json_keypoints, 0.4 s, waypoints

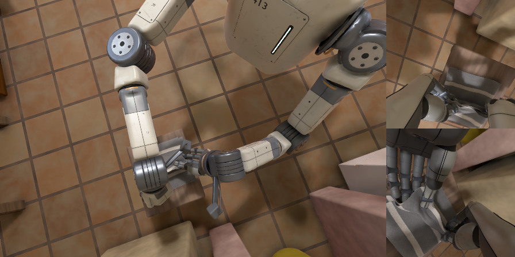R 552 -22 359, 16 -55 -82, 31 82 -48, 0, tips 15 42 125, 22 53 126, 2 47 126, -13 47 121, -28 49 110. L 468 20 356, 41 -77 -49, 20 -45 87, 0, tips 15 -40 125, 21 -51 126, 4 -48 126, -12 -47 121, -27 -49 110. Camera 431 51 977, -12 -10 -99, -60 80 -1
{"right": {"points": [532.5, 43.7, 457.5, 549.0, -30.0, 363.7, 555.2, -13.6, 354.0], "thumb": [14.9, 41.7, 124.5], "index": [22.3, 53.2, 126.5], "middle": [2.2, 46.9, 125.7], "ring": [-12.5, 47.0, 121.2], "little": [-27.8, 48.8, 109.7]}, "left": {"points": [418.0, 111.7, 414.7, 469.5, 15.1, 364.7, 465.5, 24.0, 347.3], "thumb": [15.2, -39.7, 125.0], "index": [21.4, -51.2, 125.9], "middle": [4.2, -48.1, 126.0], "ring": [-12.3, -46.9, 121.5], "little": [-27.1, -49.5, 109.6]}}

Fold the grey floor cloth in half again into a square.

{"right": {"points": [536.6, 51.8, 443.8, 553.1, -21.9, 350.1, 559.4, -5.6, 340.5], "thumb": [19.1, 73.4, 108.1], "index": [19.0, 32.4, 117.0], "middle": [4.6, 37.8, 120.6], "ring": [-12.5, 46.9, 121.1]}, "left": {"points": [422.5, 119.0, 404.6, 473.7, 22.2, 354.4, 469.8, 31.3, 337.0], "thumb": [19.0, -72.9, 108.8], "index": [18.9, -31.5, 117.0], "middle": [4.8, -38.0, 120.0], "ring": [-12.3, -47.6, 121.2], "little": [-27.0, -49.4, 109.6]}}
